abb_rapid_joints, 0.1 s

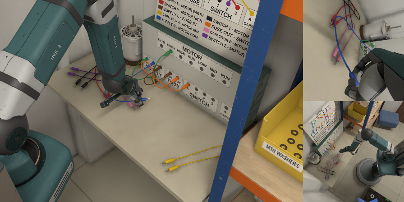R joints 13 53 118 -35 -48, 567 -133 880, 15 -49 -86, 92 39 -6, 1, tips 17 35 106, 19 57 107, 7 45 63. Torso joints 759. Base. Camera -258 -393 1717, 69 19 -70, 27 -96 1
MoveAbsJ [13.1,52.9,117.9,-34.6,-47.5], vmax, fine, tool0;
g_MoveTo 0.9;
Set_thumb [17.4,34.9,106.0];
Set_index [18.5,56.8,107.3];
Set_middle [6.6,44.7,62.9];
Set_torso [759.5];
Set_base [0.0,0.0,0.0];

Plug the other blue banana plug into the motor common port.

MoveAbsJ [10.6,48.5,109.3,-13.7,-59.5], vmax, fine, tool0;
g_MoveTo 0.0;
Set_thumb [19.4,44.9,101.0];
Set_index [20.0,48.7,103.6];
Set_middle [6.6,44.2,63.3];
